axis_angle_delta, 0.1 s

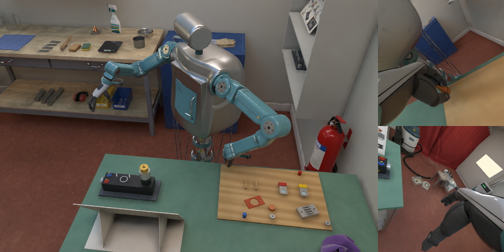R 471 -315 249, 0 0 -100, 100 0 0, 96, tips 15 -12 123, 21 106 124, 4 106 125. L 49 300 57, 0 0 -100, 47 88 0, 16, tips 16 -32 124, 24 -64 125, 7 -63 125. Base. Camera 866 1157 1283, -43 -64 -64, -83 56 -1

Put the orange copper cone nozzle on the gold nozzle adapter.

right position: 0.0 0.0 0.0
left position: 3.8 -1.2 2.5; rotation: 0.00 0.00 1.00 8.4; gripper: 0.1; thumb: 0.1 -1.4 -0.5; index: -0.2 0.8 -0.2; middle: -0.1 0.8 -0.3
base: 0.0 0.0 0.0
